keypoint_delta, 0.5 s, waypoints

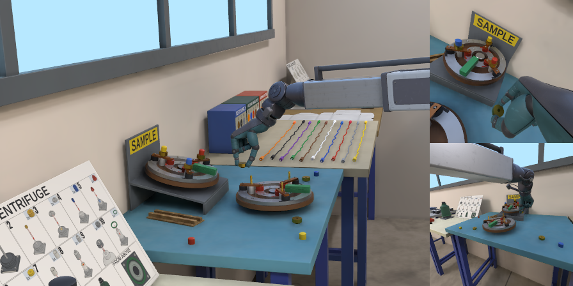R 62 430 1733, -9 98 -19, -91 -1 41, 4, tips 16 29 122, 16 63 122, 7 32 71, -8 29 64, -17 31 57. Base. Camera 1369, -1 21 98, 100 4 0

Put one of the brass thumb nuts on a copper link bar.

R556477449518501505523501486t500513496i501490498m500500500r500500499l501500501 B500500500
